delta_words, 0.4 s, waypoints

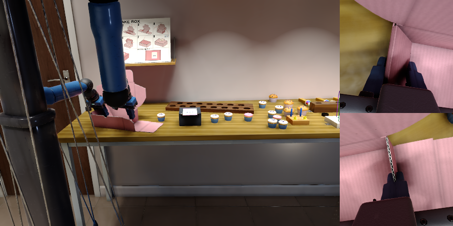R -232 441 1315, 13 93 35, 93 0 -36, 2. L -414 445 1391, 20 88 44, 93 -3 -36, 37. Base. Camera 493, -1 31 95, 100 4 0

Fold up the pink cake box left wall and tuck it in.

R down 4 away 3 tipaway 0 open 2 L left 3 down 15 away 2 tipnear 1 tipleft 1 close 4 B500500501
